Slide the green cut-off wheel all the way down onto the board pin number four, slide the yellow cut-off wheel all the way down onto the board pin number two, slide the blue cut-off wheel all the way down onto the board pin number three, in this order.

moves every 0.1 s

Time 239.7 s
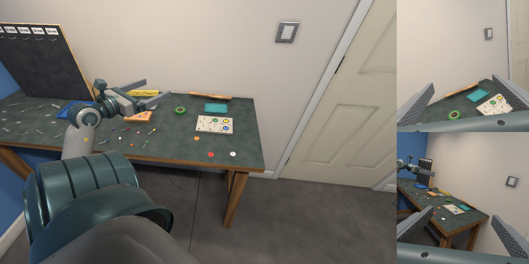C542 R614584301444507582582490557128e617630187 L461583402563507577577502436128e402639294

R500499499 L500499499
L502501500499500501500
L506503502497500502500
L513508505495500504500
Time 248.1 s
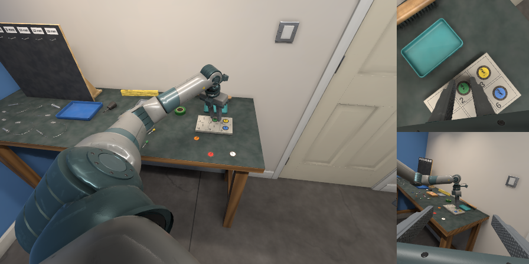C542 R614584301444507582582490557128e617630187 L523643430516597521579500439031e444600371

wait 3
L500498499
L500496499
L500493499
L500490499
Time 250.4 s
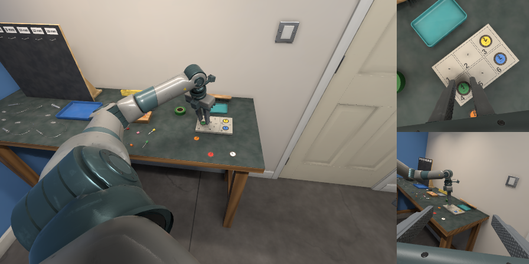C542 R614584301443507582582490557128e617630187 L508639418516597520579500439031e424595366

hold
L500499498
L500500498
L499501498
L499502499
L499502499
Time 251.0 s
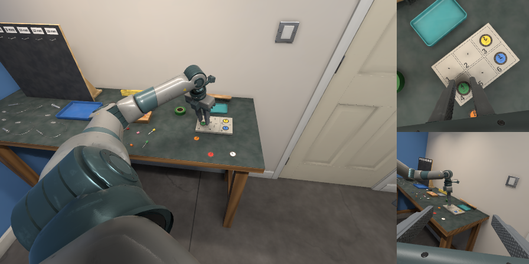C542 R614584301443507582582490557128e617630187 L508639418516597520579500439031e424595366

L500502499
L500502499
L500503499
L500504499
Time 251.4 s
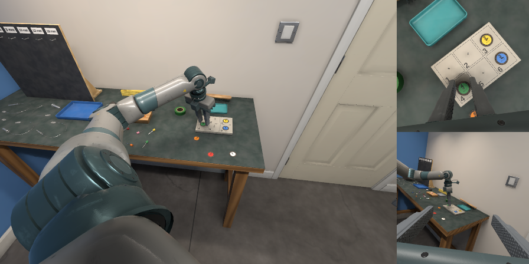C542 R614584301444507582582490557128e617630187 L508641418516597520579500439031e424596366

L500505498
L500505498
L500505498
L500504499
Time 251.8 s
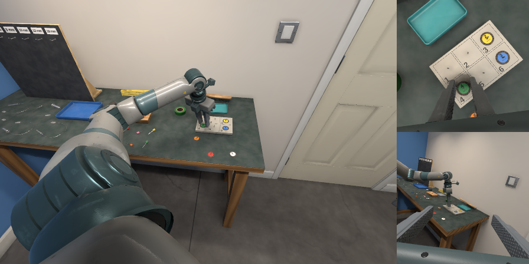C542 R614584301444507582582490557128e617630187 L508643418516597520579500439031e424596366

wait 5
L500500498
hold
hold
L500500498500500500510
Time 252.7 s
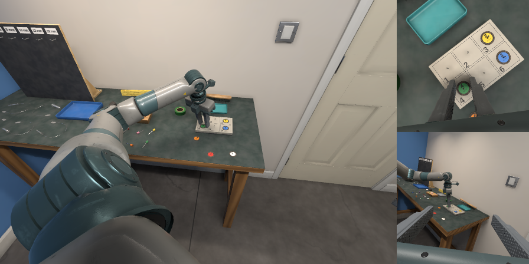C542 R614584301444507582582490557128e617630187 L508644418516597521579500439031e424597366

L500500498500500500505
hold
hold
L500498499
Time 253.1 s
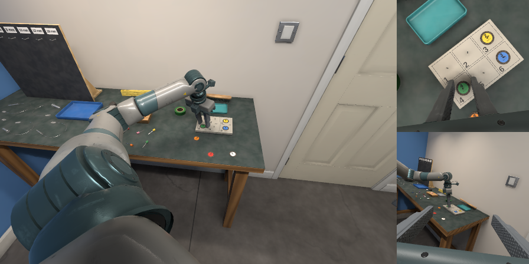C542 R614584301444507582582490557128e617630187 L508644418516597521579500439036e424597366

L500492499
L501484499
L503475500
L510474502
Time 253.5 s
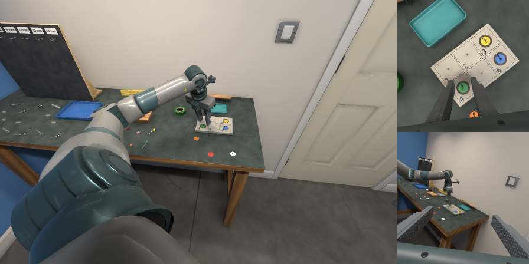C542 R614584301443507582582490557128e617630187 L509638418516597521579500439036e424595366

L522479506
L534488510
L542493514
L545497515
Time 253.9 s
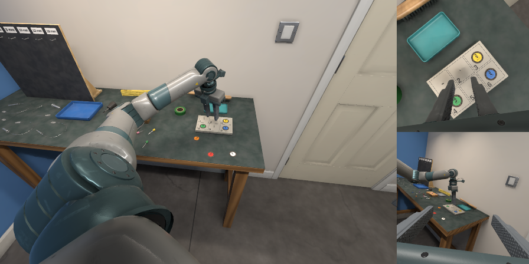C542 R614584301444507582582490557128e617630187 L520635422516597520579500439036e436597370

L545498514
L542500513
L536503511
L528507508
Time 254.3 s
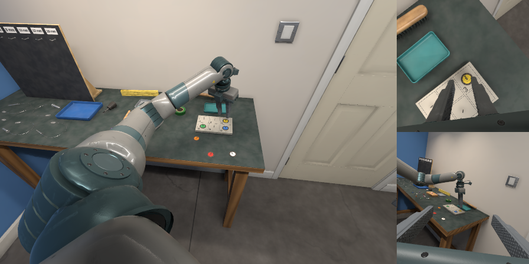C542 R614584301444507582582490557128e617630186 L534635427515597520579500439036e453598373

L517511504
L508512502
hold
hold
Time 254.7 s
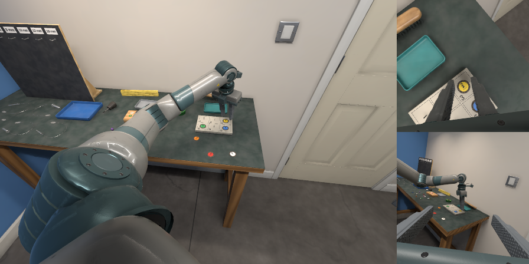C542 R614584301444507582582490557128e617630186 L537639428516597520580500439036e457599372

hold
L500499499
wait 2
L500501499
L500503499e504505498
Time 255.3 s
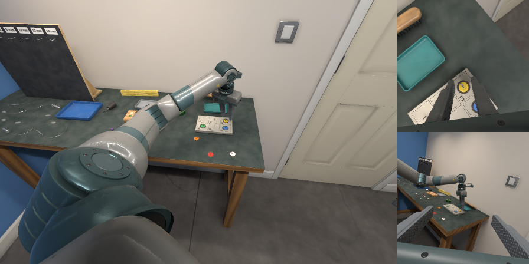C542 R614584301443507582582490557128e617630186 L537640428516597521580500439036e457599372

L500506499
L500507499
L499508499
L499507499
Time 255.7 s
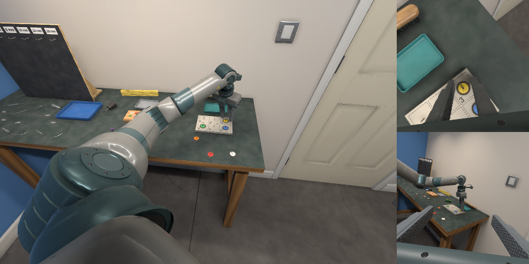C542 R614584301443507582582490557128e617630186 L537642428516597521579500439036e457601372

L499506499
L500503499
hold
L500501499
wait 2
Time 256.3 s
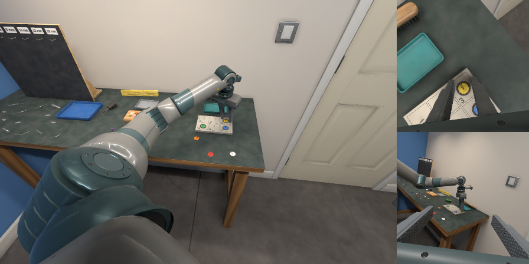C542 R614584301444507582582490557128e617630187 L537643428516597521580500439036e457602372

L500501499500500500490
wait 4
L500499499
L500497499
L500494499
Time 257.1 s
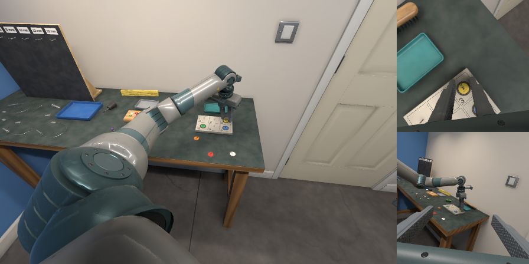C542 R614584301444507582582490557128e617630187 L537643428516597521579500439031e457602372

L500491499
L500488498
L500487498
L500486499
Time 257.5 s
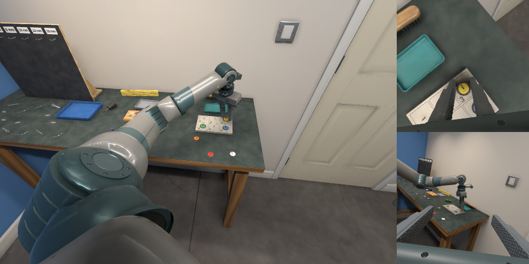C542 R614584301443507582582490557128e617630186 L537640428516597521580500439031e457600372

L499485499
L495485500
L491487500
L484491501
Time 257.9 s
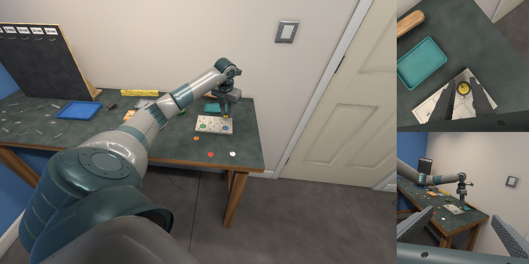C542 R614584301443507582582490557128e617630186 L536636428516597521580500439031e456598373

L479496501
L475500502
L475502502
L477505502
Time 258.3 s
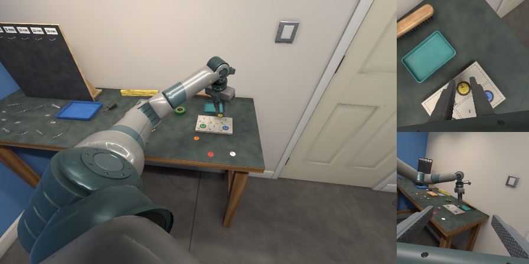C542 R614584301443507582582490557128e617630186 L529636429516597521580500439031e449597373

L482506501
L488507500
L494506499
hold
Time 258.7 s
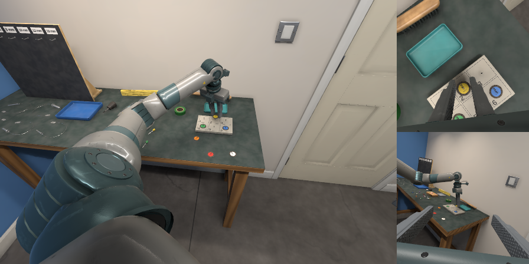C542 R614584301443507582582490557128e617630186 L524638430516597521580500439031e445598372

L499501499
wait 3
L500499499
L499500499
L500502499
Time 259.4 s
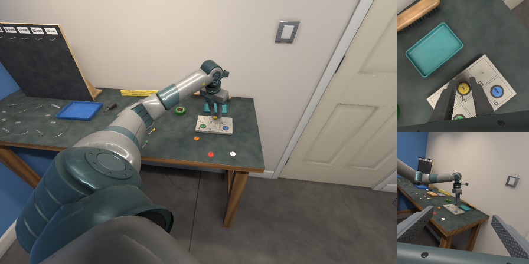C542 R614584301443507582582490557128e617630186 L524639430516597521580500439031e444598371

L499502499
L500502499
L500502499
L500503499
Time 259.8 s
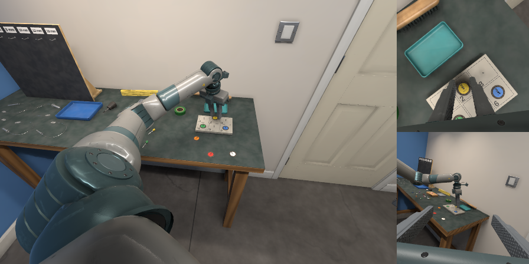C542 R614584301443507582582490557128e617630186 L524640430516597521579500439031e444598371

L500504499
L499505499
L499505499
L500505499
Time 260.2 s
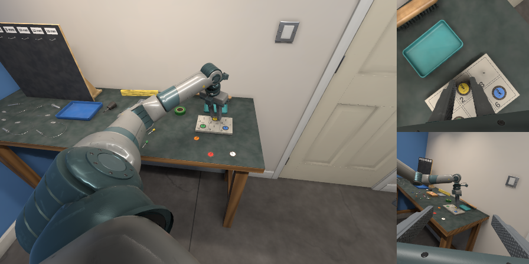C542 R614584301444507582582490557128e617630186 L523642430516597521579500439031e444599371

L500503499
hold
hold
hold
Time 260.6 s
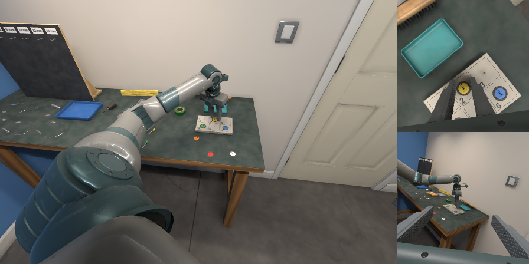C542 R614584301444507582582490557128e617630187 L524643430516597521580500439031e444599371

L500499499500500500510
L500499499500500500505
L499499499
L500495498e504502500
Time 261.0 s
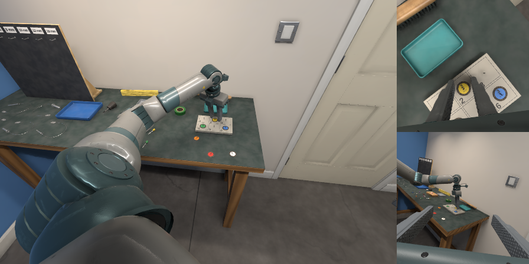C542 R614584301444507582582490557128e617630187 L524643430516597520580500439036e444599371

L499488498e504500501
L501480497
L503474495
L509477487
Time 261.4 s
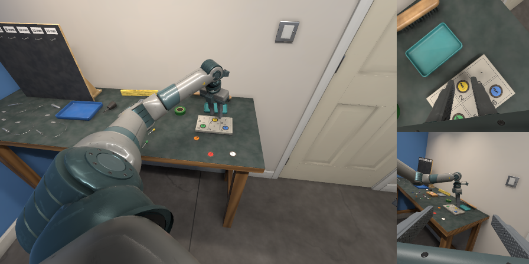C542 R614584301443507582582490557128e617630186 L524637429516597521580500439036e445598371

L516482478
L521491470
L525496467
L523501469
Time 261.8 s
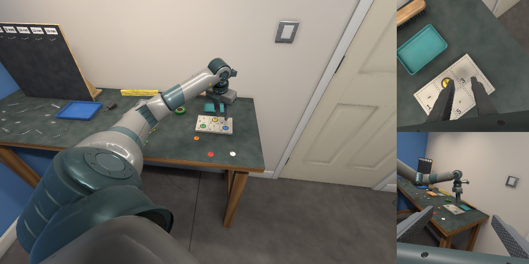C542 R614584301443507582582490557128e617630187 L531634420516597521580500439036e448599372

L519506474
L512510482
L506513490
L502510495
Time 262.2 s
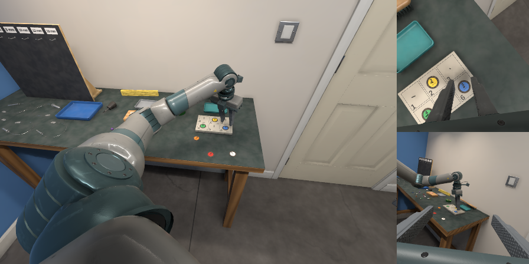C542 R614584301443507582582490557128e617630187 L535638414516597521580500439036e451602371

hold
hold
hold
L500500499
L500503500
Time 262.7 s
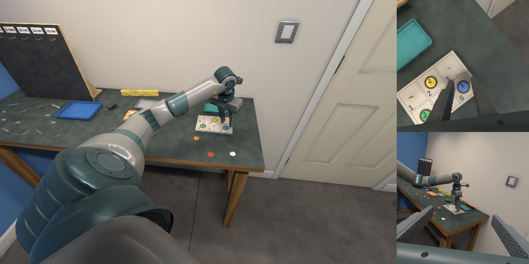C542 R614584301444507582582490557128e617630187 L536639414516597521580500439036e450603370

L500506500
L500507499
L500508499
L500507499
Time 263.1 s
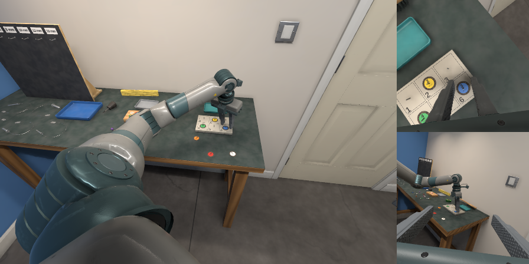C542 R614584301444507582582490557128e617630187 L536642414516597521580500439036e450603370

L499506499
L499504499
hold
hold
hold
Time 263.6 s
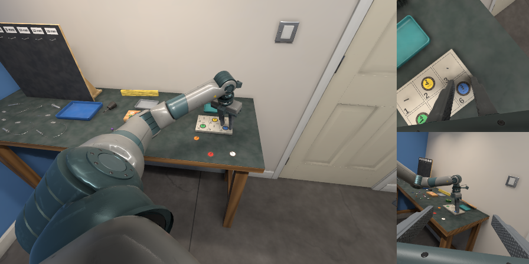C542 R614584301444507582582490557128e617630187 L536643414516597521580500439036e450604370

L500501499
L500502499500500500490
hold
hold
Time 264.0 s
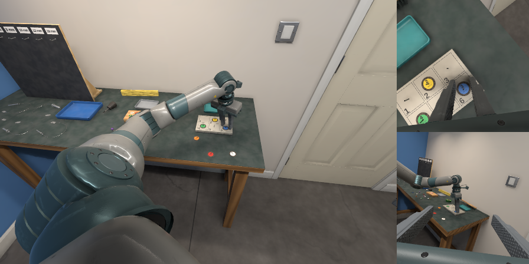C542 R614584301443507582582490557128e617630187 L536643414516597521580500439031e450604370

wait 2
L499500499
L499498499
L500495499
L500492499
L500489498e505499501
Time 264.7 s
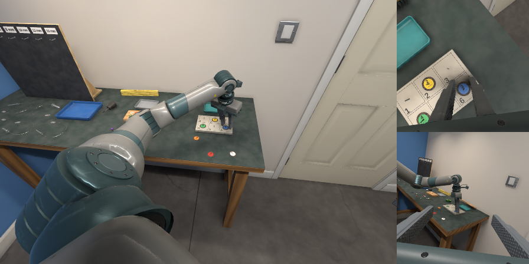C542 R614584301443507582582490557128e617630187 L536642414516597521580500439031e450604370

L499487498e505499501
L500486498
L499485500
L500486502
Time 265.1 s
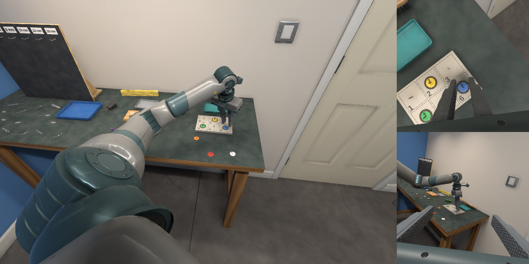C542 R614584301443507582582490557128e617630187 L536638414516597520579500439026e451603370

L500490503
hold
hold
hold
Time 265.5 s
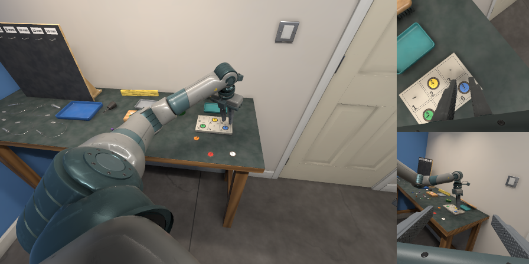C542 R614584301443507582582490557128e617630187 L536636415516597520580500439026e452602371

L500499499500500500510
hold
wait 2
L499499498
L499501498
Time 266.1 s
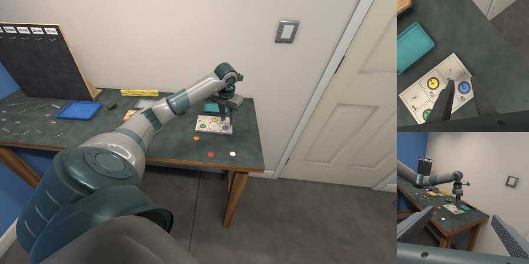C542 R614584301443507582582490557128e617630187 L536636415516597520579500439036e452602371

L498504497
L499507497
L499509497
L499511498
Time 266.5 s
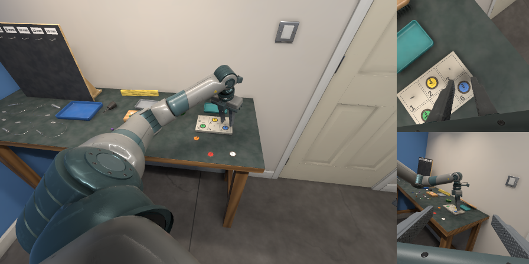C542 R614584301443507582582490557128e617630187 L535639414516597520579500439036e451603370

L499511498
L500510499
L500508499
L500506499
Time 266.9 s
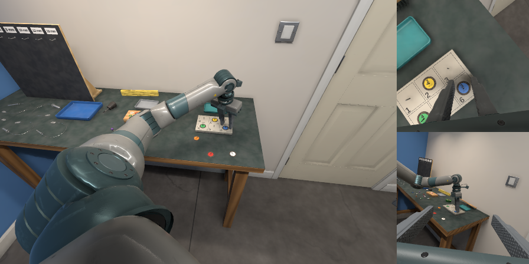C542 R614584301444507582582490557128e617630187 L536643414516597520579500439036e450604369

hold
L500501499
hold
hold
L499501499500500500490
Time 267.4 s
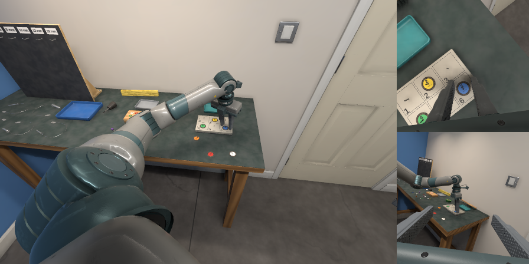C542 R614584301444507582582490557128e617630187 L536643415516597521580500439036e450605369

hold
hold
hold
L500500499
L500498499
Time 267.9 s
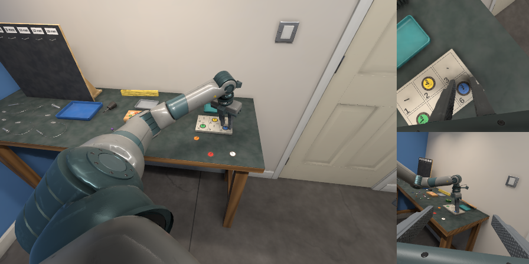C542 R614584301444507582582490557128e617630187 L535643415516597521579500439031e450605369

L500496499
L500493499
L500490499
L499488499
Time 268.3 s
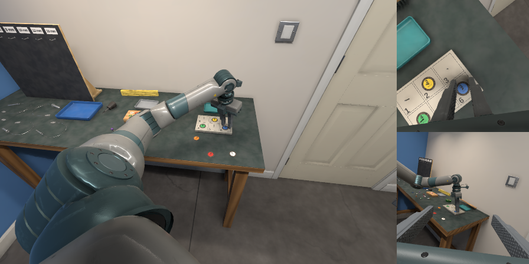C542 R614584301443507582582490557128e617630187 L535642414516597520579500439026e450604369

L499489499
hold
hold
hold
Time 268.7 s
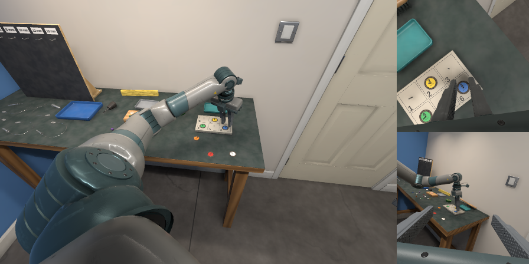C542 R614584301443507582582490557128e617630187 L535640414516597520579500439026e451603370

L500499499500500500510
hold
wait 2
L499499499
L499501499
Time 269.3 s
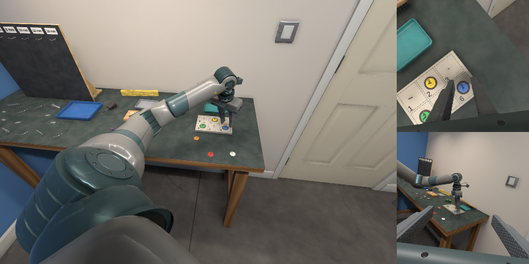C542 R614584301443507582582490557128e617630187 L535640414516597520579500439036e451603370

L499504499
L499507499
L499509499
L499508499
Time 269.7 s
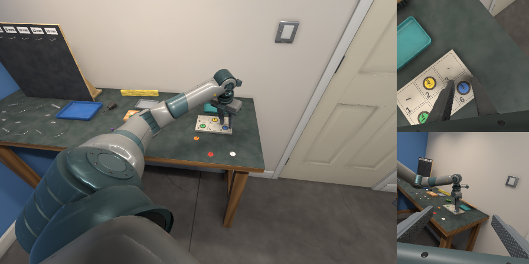C542 R614584301443507582582490557128e617630187 L535642415516597520580500439036e450604370

L499506499
hold
hold
L500501499
L500501499500500500490
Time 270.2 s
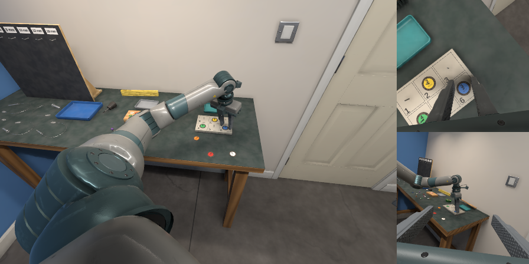C542 R614584301444507582582490557128e617630187 L535643415516597521579500439036e450604369

hold
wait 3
L500500499
L500498499
L500495499
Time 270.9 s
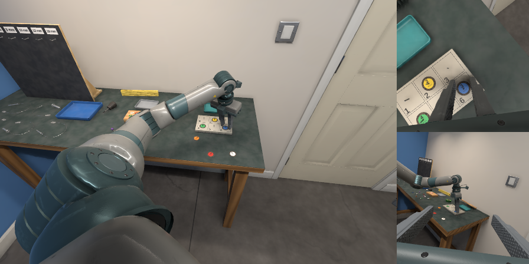C542 R614584301443507582582490557128e617630187 L535643415516597520580500439031e450604370

L500492499
L499489499
L499487499
L499489499
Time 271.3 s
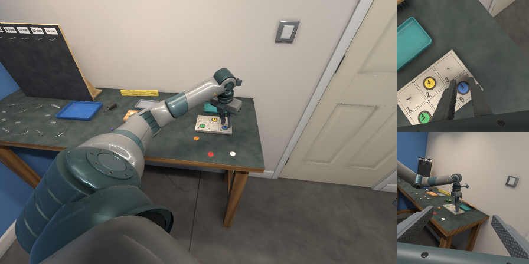C542 R614584301443507582582490557128e617630187 L535641414516597520579500439026e450603370

L500492499
hold
hold
hold
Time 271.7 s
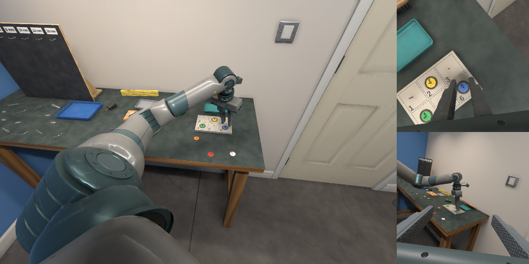C542 R614584301443507582582490557128e617630187 L535639415516597520579500439026e450602370

L500499499500500500510
hold
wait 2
L499499499
L499501499500499500500
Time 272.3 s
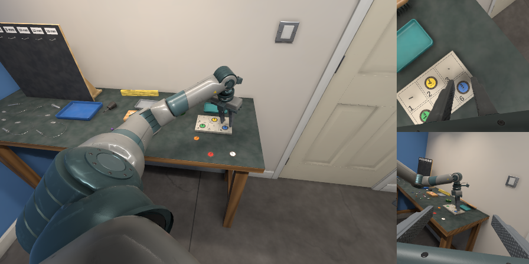C542 R614584301443507582582490557128e617630187 L535639415516597520579500439036e450602370

L498503499500497500500
L499506499500496500500
L499508499
L499508499501497500500
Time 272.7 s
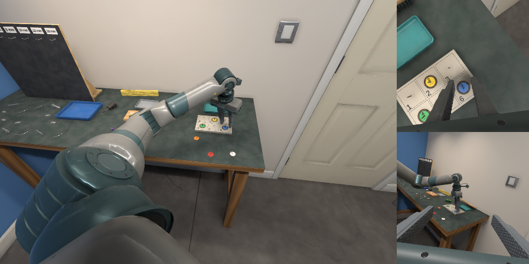C542 R614584301444507582582490557128e617630187 L535641415515597521582500442036e450603370

L499508499501497500500
L499506499
hold
hold
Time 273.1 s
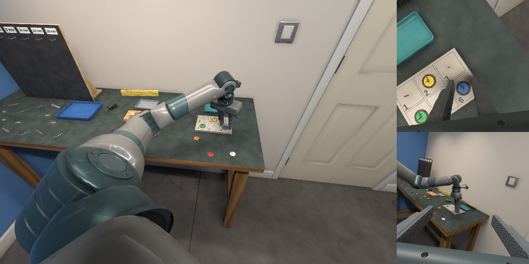C542 R614584301444507582582490557128e617630187 L535643415514597522583500444036e450604369

hold
L500501499500500500489
hold
hold
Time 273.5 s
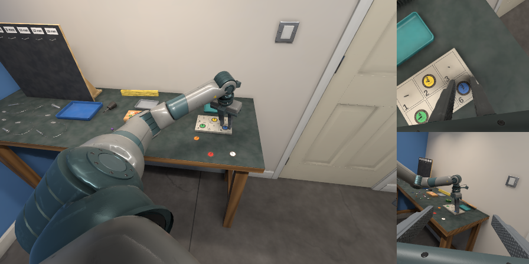C542 R614584301443507582582490557128e617630187 L535643415515597522583500444031e450605369

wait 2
L499499499
L499497499
L499494499
L500491499
L500488499
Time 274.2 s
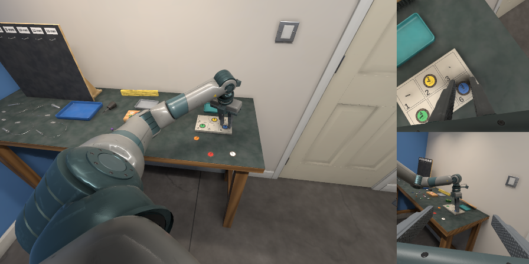C542 R614584301443507582582490557128e617630186 L535642415514597522583500444031e450604369

L500487499
L500486499
L500485501
L500486504
